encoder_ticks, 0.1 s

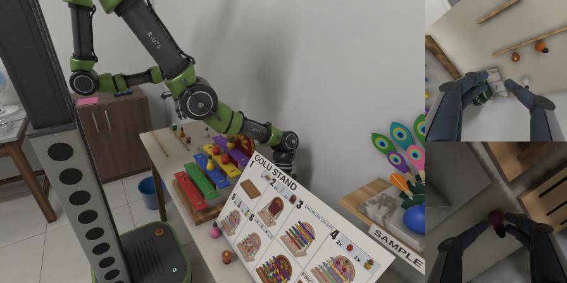R joints 17 24 41 -31 -75 -65, 525 -389 38, 9 14 -99, 50 85 16, 28, tips 0 -23 146, 12 22 147, -12 22 147. L joints -9 -20 117 -26 -77 -104, 390 188 192, 10 -24 -97, 49 86 -16, 28, tips 0 23 145, 12 -22 147, -12 -22 147. Torso joints 817. Base. Camera 7 -824 666, 41 75 -51, 87 -48 -1
2240,2319,2513,1696,1200,1304,28,0,-23,146,12,22,147,-12,22,147,1948,1824,3379,1757,1172,859,28,0,23,145,12,-22,147,-12,-22,147,817,0,0,2048

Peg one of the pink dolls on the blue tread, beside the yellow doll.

2240,2321,2509,1695,1202,1305,25,0,-20,146,12,20,147,-12,19,147,1948,1825,3379,1757,1172,859,28,0,23,145,12,-22,147,-12,-22,147,817,0,0,2048
